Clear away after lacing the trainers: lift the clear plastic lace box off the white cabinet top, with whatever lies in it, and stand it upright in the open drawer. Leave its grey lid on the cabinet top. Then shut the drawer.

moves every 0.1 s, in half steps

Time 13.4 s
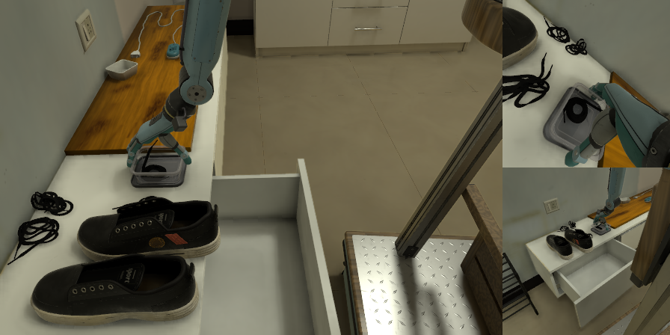C540 R438646434500600500400500499096t517476616i521615618m504608625r487613618l472604603e499506429

R504474499t498504502i500496502m500493501l500499500
R514450497t497503501i500495502
R529432491l499501499
R557436482l499503498
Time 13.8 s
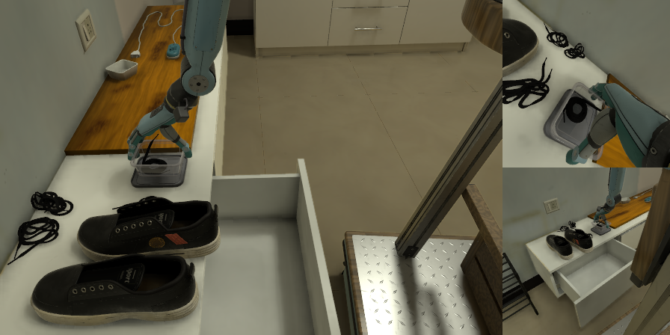C540 R441639434500600500400500499096t516478617i521614619m504606625r487613618l473601604e500500429

R586452474
R615474467t499501500m501495501
R631490463
R641498461
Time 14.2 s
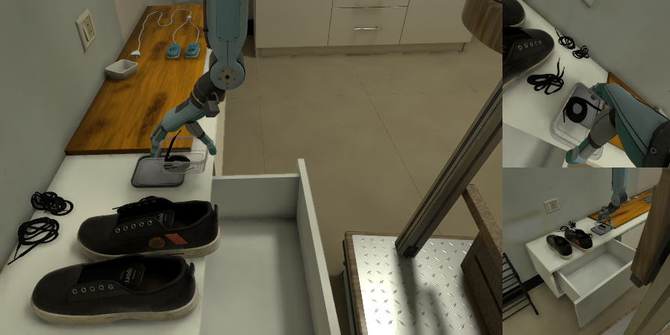C540 R458635428499600500400499499096t516478617i521614619m504607625r487613618l473601604e500490425

R645504460t498500500m500494501l498503498
R646504457
R644504458
R640504459i501495502m500493501
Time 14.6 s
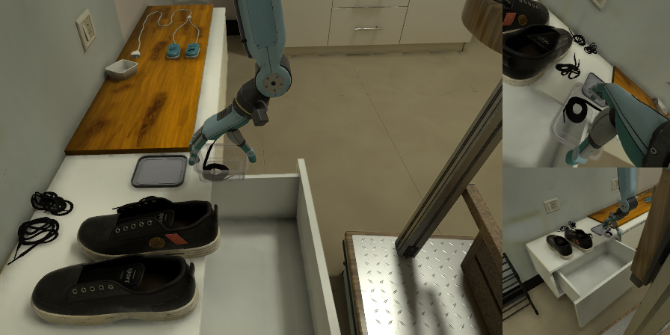C540 R481636422499600500400499499096t516477617i521614619m504606625r487613618l472601604e499490424

R631506463
R610518468
R583528476
R552534486
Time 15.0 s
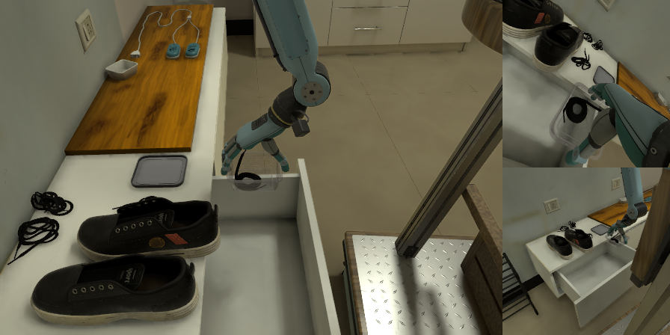C540 R498639417500600500400500499096t516477617i522614619m504606625r487613618l472601604e499496425

R527532492
R512522497
hold
hold
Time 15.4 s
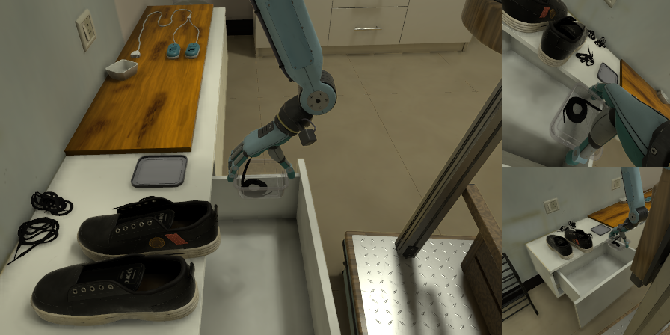C540 R500643416500600500400500499096t516477617i522614619m504606625r487613618l472601604e498502426

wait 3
R500508498i499495502m500494501l499504498
R500524498
R500554498
R500582500
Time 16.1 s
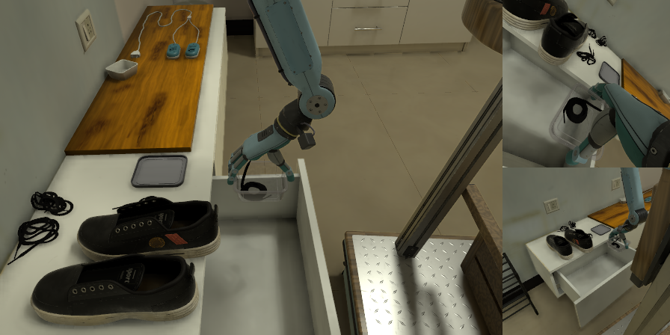C540 R500646416500600500400500499096t516477617i521614619m504606625r487613618l471605602e498505426

R498612499l501498501
R491630498
R475638498
R458638497
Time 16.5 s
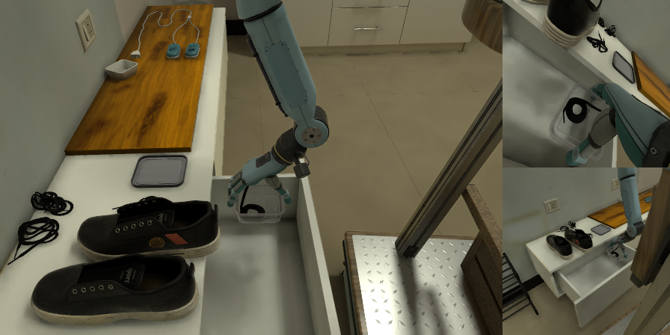C540 R499666416500600499400500499096t516477617i521613619m504606625r487613618l472603603e498524426

R444634499
R440628498
R444614497
R452596497
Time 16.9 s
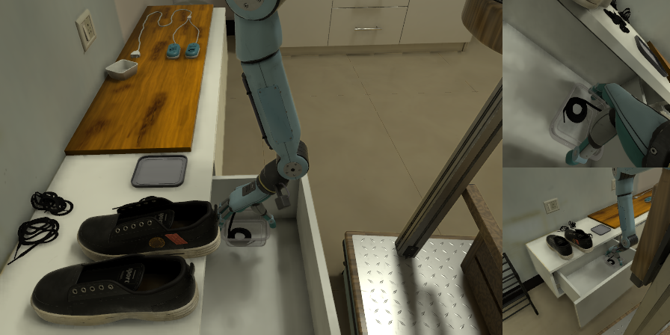C540 R490687416500600499400500499096t516477617i521613619m504606625r487613618l472603603e501542423

R469574497
R482554500
R494538499
R498526500
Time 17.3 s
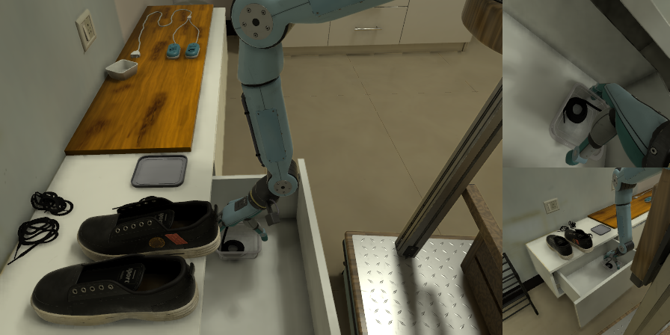C540 R485698415500600500400500499096t516477617i521613619m504606625r487613618l472603603e504552421

hold
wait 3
R500498500i501496502m500493501l499499501
hold
hold
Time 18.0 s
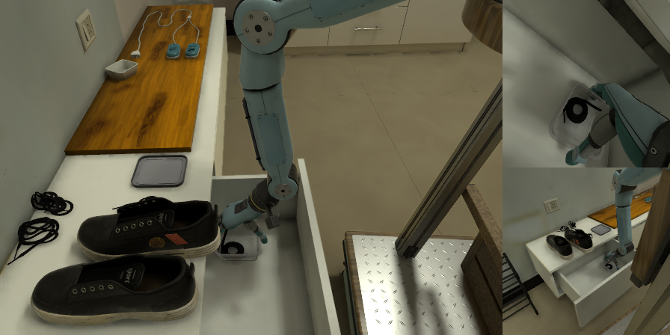C540 R485700415500600500400500499096t516477617i522614619m504606625r487613618l472604603e505554420

Ri500495502m500495501
Rt497501500i500497501m500497501l499500500
Rt499500500i500499500m500499500l499500500
Rt500499500i500501500m500501500r500501500l500501500
Rt499499499i500501499r500501499
Rt499499499i500501499r500502499l500501499
Rt498499499i500501499m500500499r500502499l500502499
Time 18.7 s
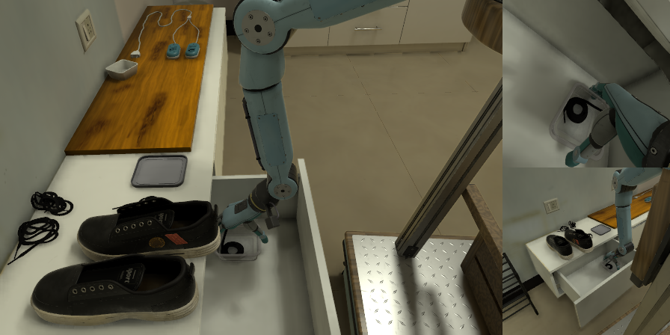C540 R485700415500600500400500499096t516475615i521616618m504608625r487614617l472604602e505554420

Rt500496497i500504497m500503498r500504497l500503498
Rt499492493i500508494m500510493r500508494l500509494
Rt500492492i500508494m500516489r500508494l500512490
Rr500507495l499514488
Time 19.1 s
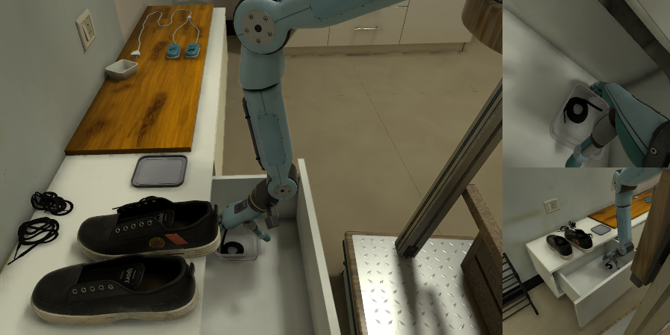C540 R485700415500600500400500499096t515467609i522623612m504618618r487622612l472612597e505554420

Rt501500500i500501500
Rt500502503
Ri499500501
Rt500502503
R502494500
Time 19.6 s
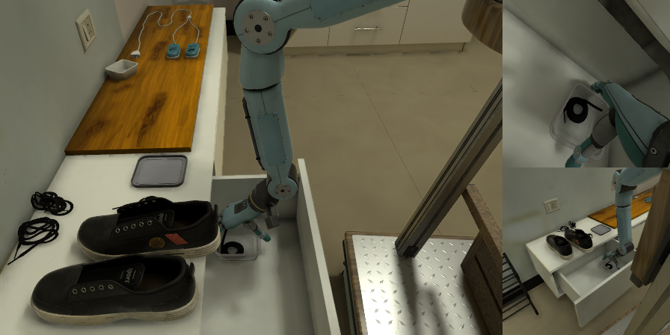C540 R485700415500600500400500499096t515468611i521625612m504625613r487625609l471621589e505554420

R502488500t500501501
R502474500
R504452499
R512430499
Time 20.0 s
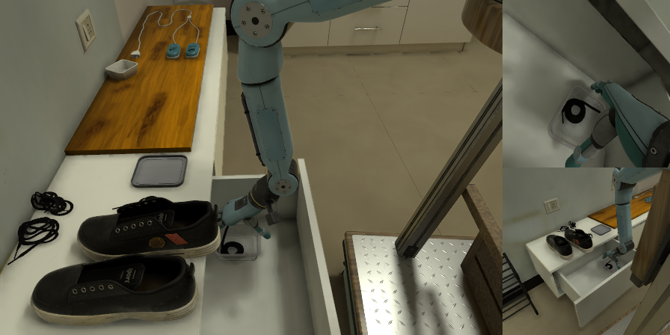C540 R486696415500600500400500499096t515469612i521625612m504625613r487625609l471621589e503551421

R529408501
R548396501
R560388502
R564386501
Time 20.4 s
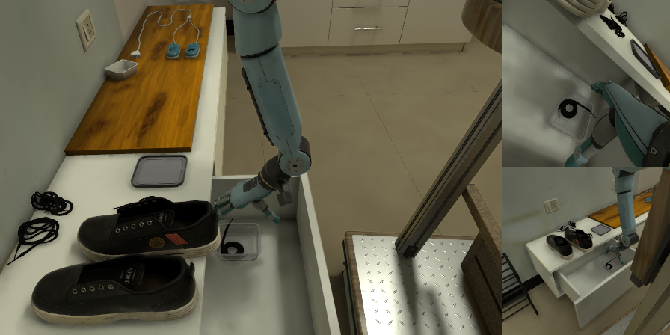C540 R493679416500600500400500499096t515469612i521625612m504625613r487625609l471621589e500538423

R560388502
R549394501
R535406500
R523422501
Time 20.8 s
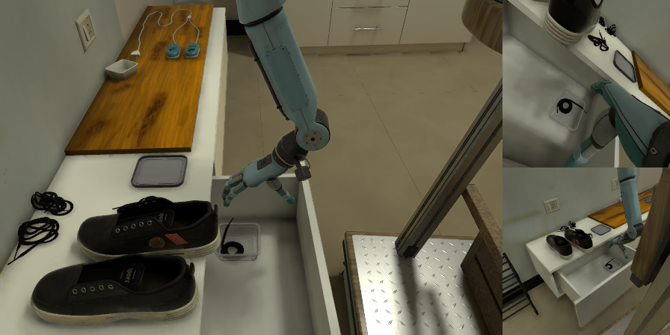C540 R500663416500600500400500499096t515469612i521625612m504625613r487625609l471621589e498523426

R515444501
R508464500
R504480499
hold
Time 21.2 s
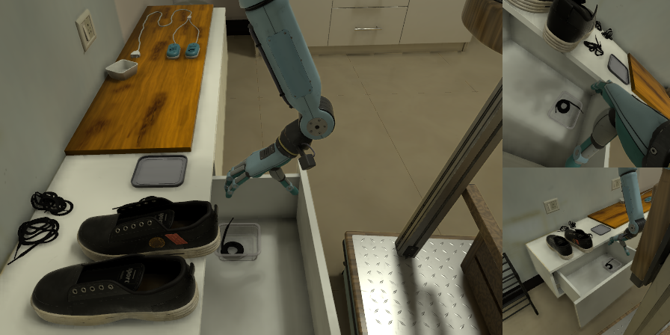C540 R501657416500600500400500499096t515469612i521625612m504625613r487625609l471621589e498517426

hold
hold
hold
Re509498521
Re521496546
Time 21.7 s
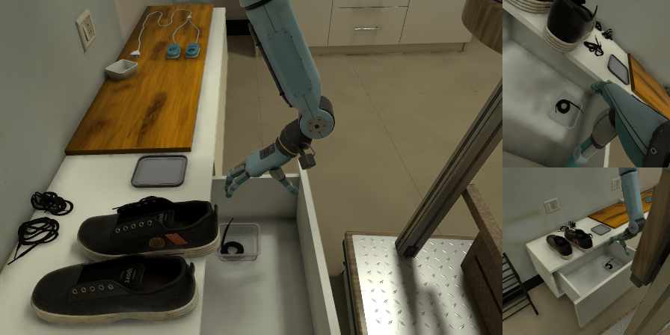C540 R501657416500600500400500499096t515469612i521625612m504625613r487625609l471621589e498516427

Re535498570
Re541498579
Re545502580
R506498501e541502568
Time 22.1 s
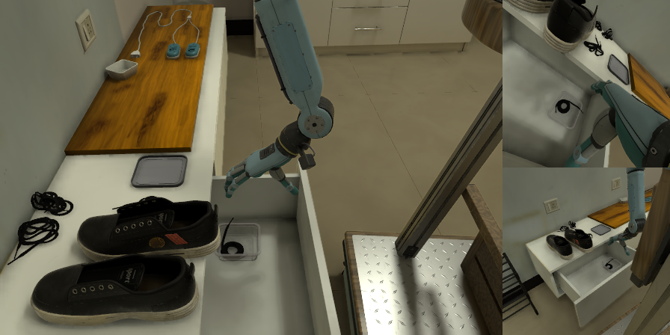C540 R501657416500600500400500499096t515469612i521625612m504625613r487625609l471621589e504516438

R516498500e530504548
R539498499e522512534
R567498497500498500500e521522528
R598498496
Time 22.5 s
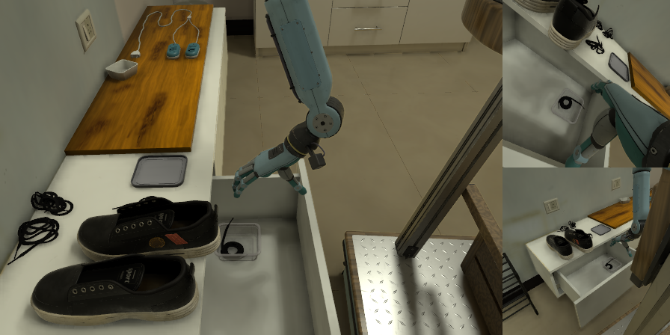C540 R508657416500600500400500499096t515469612i521625612m504625613r487625609l471621589e509518445

R620498496
R637498497
R645500497
R649498496
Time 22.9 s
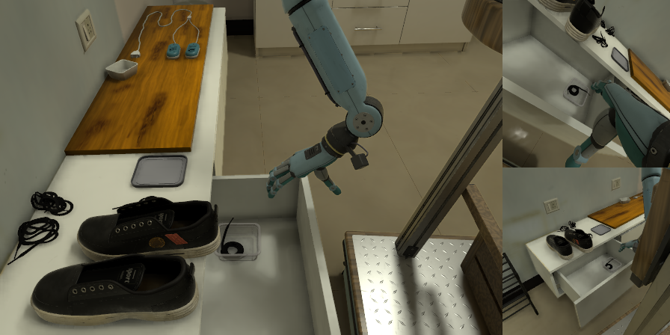C540 R530657415500600500400500498096t515469612i521625612m504625613r487625609l471621589e514526451

R649498496500498500500
R645500495
R639504496
R620516496
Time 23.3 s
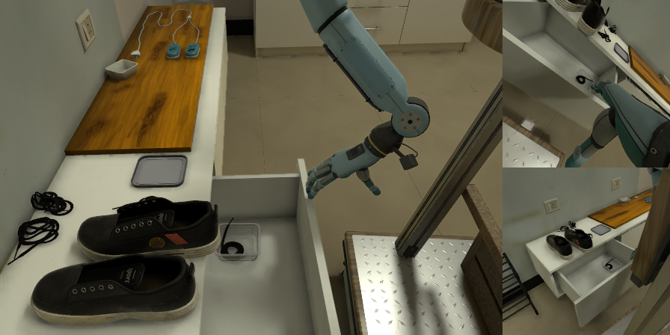C540 R550657414500600500400500498096t515469612i521625612m504625613r487625609l471621589e523539457

R596538498
R563562498e551580508
R533586499e561570516
R504586499e556550520
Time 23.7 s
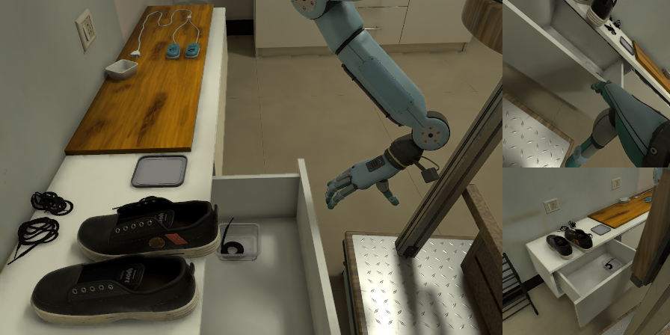C540 R563668414500600500400500497096t515469612i521625612m504625613r487625609l471621589e532552459

R479572499e533530511
R458546497e504508499
R444524497
R427508497500500502500
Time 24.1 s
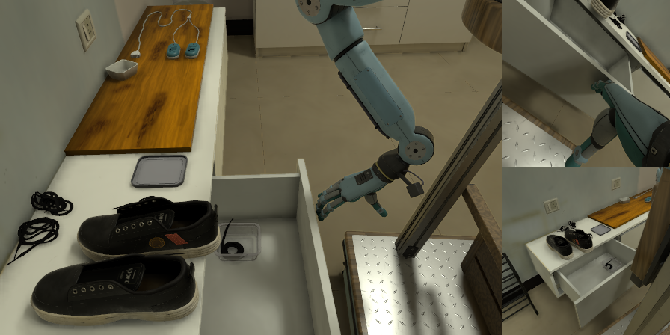C540 R556676414500600500400500497096t515469612i521625612m504625613r487625609l471621589e536556460

R411502496501500504500
R392502497499500506500
R376502496499500506500
R369502494499500506500m500505499
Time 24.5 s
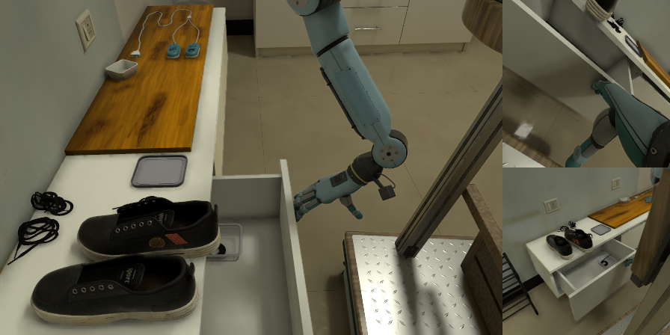C540 R540676413497600500400497498096t515469612i521625612m504622614r487625609l471621589e529551457

R365502495501500506500m500505499
R365502493500500508500m500505498e457466475
R363502495e461468474
R369500494500500508500m500504498
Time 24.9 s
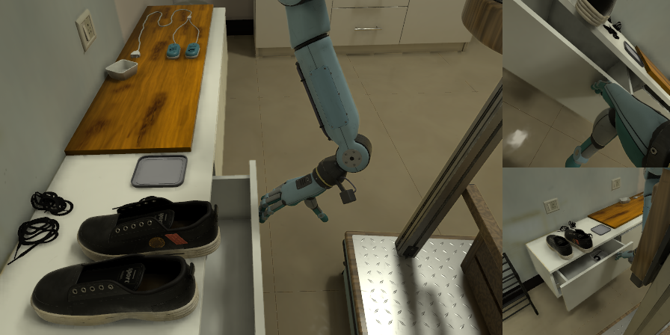C540 R521677413494600500400494498096t515469612i521625612m504624614r487625609l471621589e522545453

R375500494m500504498
R390500495499500506500m500505497
R411500496
R429498496501500504500
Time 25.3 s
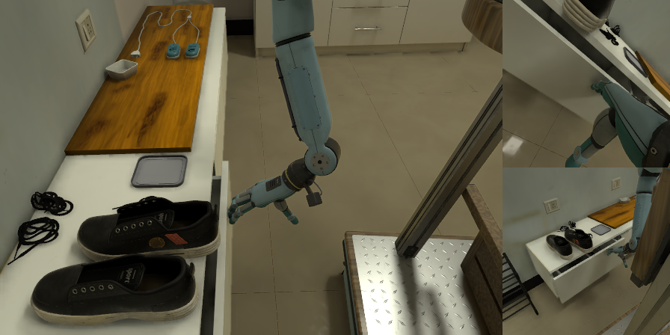C540 R501678412491600499400491498096t515469612i521625612m504627612r487625609l471621589e517542449

R444498497
R456496498m500501499
R465496500m501501499
R475496500
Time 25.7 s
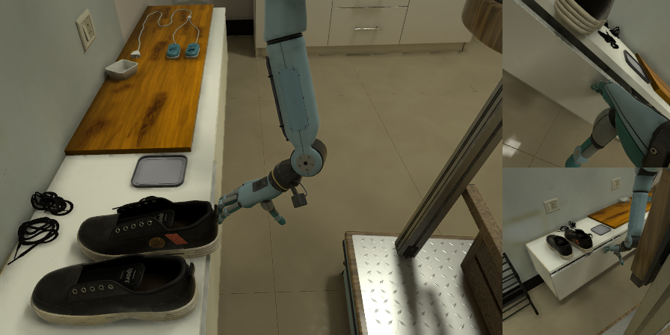C540 R494678412490599500401490498096t515469612i521625612m504626612r487625609l471621589e514540446

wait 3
Rm500501500
hold
R502498500
R512496499
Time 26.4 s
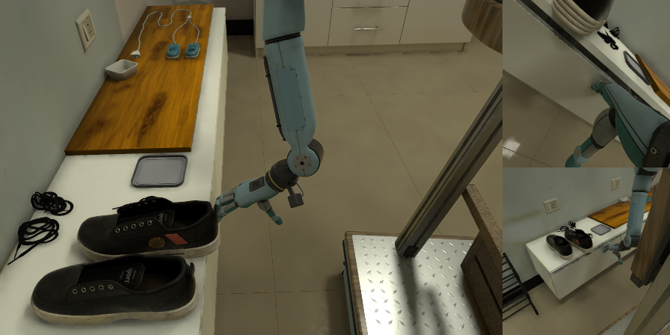C540 R492678412490599500401490498096t515469612i521625612m504626613r487625609l471621589e514540446

R525494500
R551490500m500499500e517504521
R574484501
R589482502m500499501
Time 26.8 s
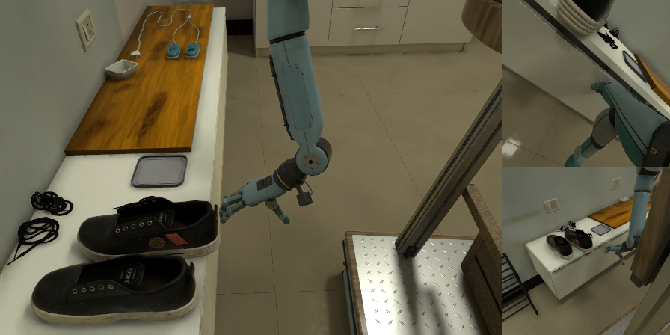C540 R499677412490599500401490497096t515469612i521625612m504626612r487625609l471621589e516540448

R587482504
R568486502
R550490503
R527492500
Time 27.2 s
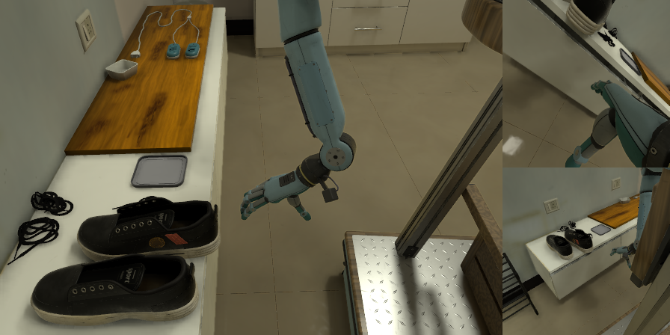C540 R511674413490599500401490498096t515469612i521625612m504625613r487625609l471621589e519542452

R514496499
hold
hold
hold
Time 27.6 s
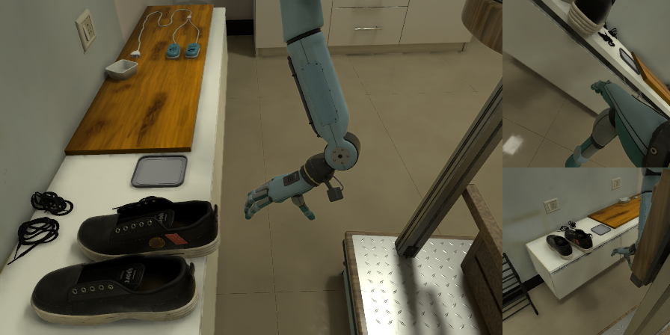C540 R512674412490599500401490498096t515469612i521625612m504625613r487625609l471621589e520542452

hold
hold
R500498500
hold
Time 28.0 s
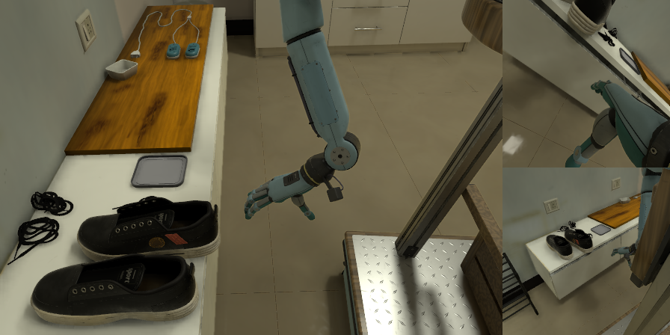C540 R512674413490599500401490498096t515469612i521625612m504625613r487625609l471621589e520542452

hold
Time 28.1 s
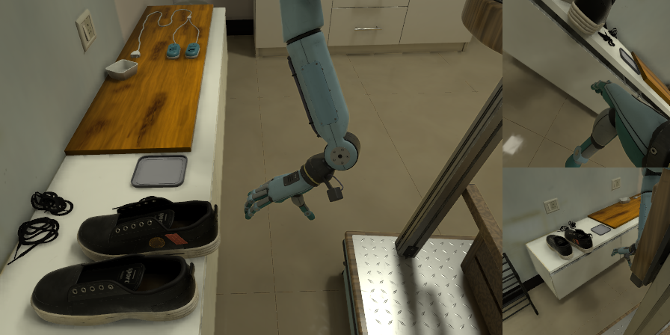C540 R512674413490599500401490498096t515469612i521625612m504625613r487625609l471621589e520542452

R500498500
hold
hold
R500498500
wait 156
done
